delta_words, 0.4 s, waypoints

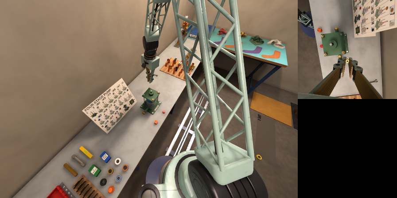R 9 693 701, 0 100 2, -67 -2 74, 12. Base. Head -2 55. Camera 1762, 0 82 58, 100 0 0

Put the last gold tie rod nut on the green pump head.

R left 46 up 26 near 102 tipnear 1 ccw 14 close 12 B500500500
